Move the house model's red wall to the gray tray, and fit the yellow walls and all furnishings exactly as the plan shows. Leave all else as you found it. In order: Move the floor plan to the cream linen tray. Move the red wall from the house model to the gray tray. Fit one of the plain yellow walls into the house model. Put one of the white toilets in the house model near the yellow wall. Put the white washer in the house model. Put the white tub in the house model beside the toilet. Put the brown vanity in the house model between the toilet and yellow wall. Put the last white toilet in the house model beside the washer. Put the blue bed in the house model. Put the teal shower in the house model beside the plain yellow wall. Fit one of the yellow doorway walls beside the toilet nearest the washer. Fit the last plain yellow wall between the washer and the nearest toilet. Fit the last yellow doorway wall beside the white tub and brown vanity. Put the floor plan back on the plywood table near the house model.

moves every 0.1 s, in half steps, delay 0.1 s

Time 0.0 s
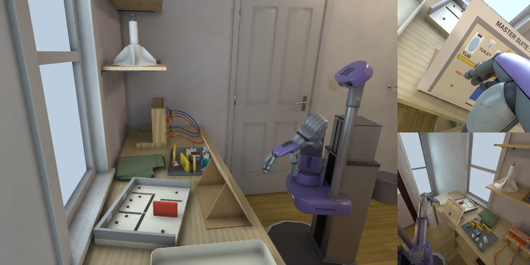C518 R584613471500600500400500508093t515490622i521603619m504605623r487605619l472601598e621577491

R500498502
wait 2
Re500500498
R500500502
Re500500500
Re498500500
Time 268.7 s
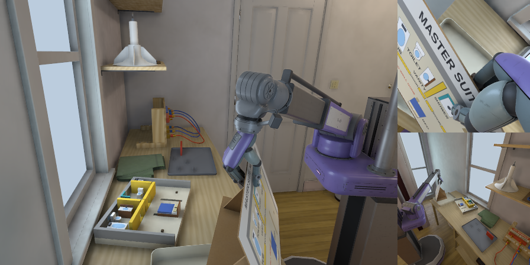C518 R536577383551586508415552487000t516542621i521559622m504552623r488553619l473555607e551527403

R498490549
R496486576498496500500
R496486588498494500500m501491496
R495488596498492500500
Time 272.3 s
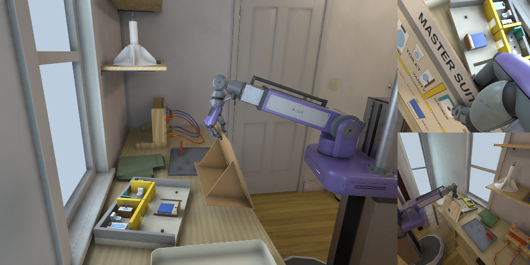C518 R528593508545588516427547451000t515541622i520558622m504551624r488550619l473555607e548542515

R506570501
R504560501502498502500
R504544501
R504522499
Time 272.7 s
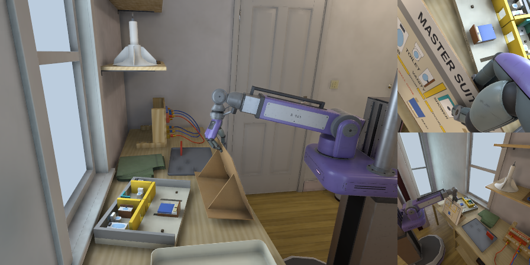C518 R529605508545587518427548451000t515541622i520558622m504551624r488550619l473555607e550553514

hold
hold
hold
hold
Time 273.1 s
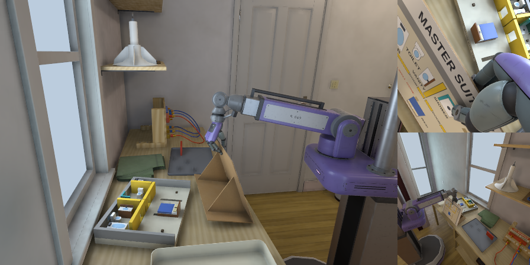C518 R529606508545587518427548451000t515541622i520558622m504551624r488550619l473555607e550554514

R496508501
R492518501
R484522499
R479518497
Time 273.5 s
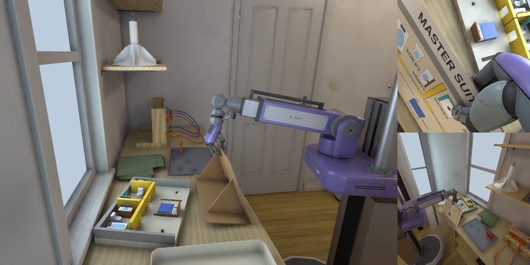C518 R527610508545587518427548451000t515541622i520558622m504551624r488550619l473555607e548556514

R475514496
R473512496500502500500
R475512498
R479510497
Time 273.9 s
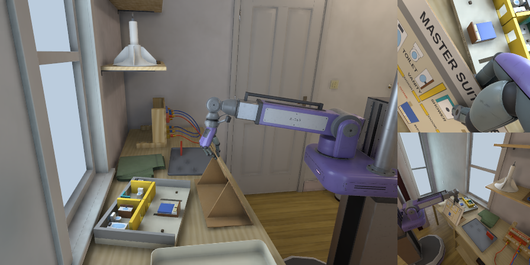C518 R521613507545587518427548452000t515542622i520558622m504551624r488550619l473555607e543559513

R488504500500500502500
R496500501
hold
hold
Rt498505498i500498500m500496498
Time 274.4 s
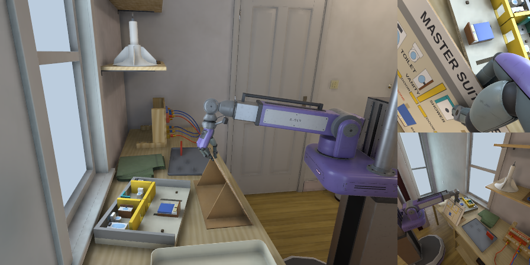C518 R520613507545588518426548452001t515539623i520559622m504552624r488550619l473556607e541559513

Rt500500501i500501500m500501500
Rt500499500r500501500l500501500
Ri500501500
Rt499499499i500501500m500501500r500502500l500502500
Ri500502500r500502500l500502500
Rt499495500i500505501m500505500r500506500l499507501
Rt500491500i500508501m500510499r500513501l499511501
Rt500489500i500511501m500513500r500510500l500508500
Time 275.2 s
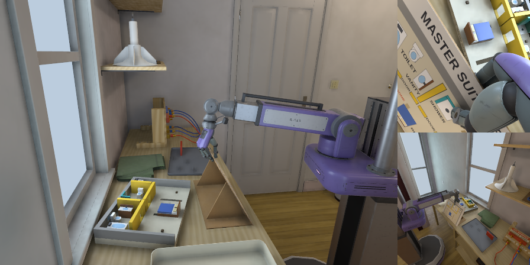C518 R520614507545588518426548452014t515533622i520565623m504559624r488560620l472564608e541559513

Rt500489500i501512500m500511499r500511500l501507500
Rt500491500i501510500m500511500r499511500l500509499
Ri501505500m500507499
Ri500501500
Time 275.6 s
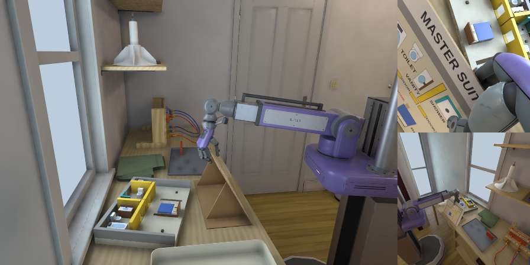C518 R520614507545588518426548452036t515523622i521576623m504572623r487572620l472574607e541559513

Ri500498500r500502500l500502500
Ri500497500
hold
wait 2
R490478500t500497500i500502500m500503500r500503500l500503500
